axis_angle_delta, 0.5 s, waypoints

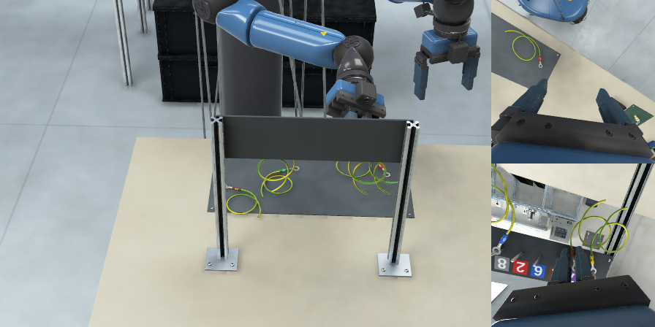R 617 -37 1049, 92 -35 -17, 25 87 -43, 14. L 424 237 982, 7 1 -100, 0 100 1, 94. Camera 1591 -523 1935, -73 21 -65, 30 96 -2

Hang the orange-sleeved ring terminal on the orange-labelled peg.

right position: 0.0 0.0 0.0; rotation: 0.12 0.01 0.99 0.1; gripper: 0.0
left position: 0.0 0.0 0.0
